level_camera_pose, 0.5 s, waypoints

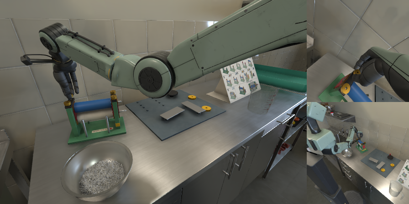R -374 250 595, 0 100 3, -52 -2 85, 16, tips 20 38 148, 28 72 150, 5 74 150, -16 68 146. Base. Camera 448, -1 45 89, 100 2 0
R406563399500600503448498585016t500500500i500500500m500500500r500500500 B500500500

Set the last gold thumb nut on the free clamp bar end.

R407563398500600501448499585000t501514495i499491497m501492497r500501500
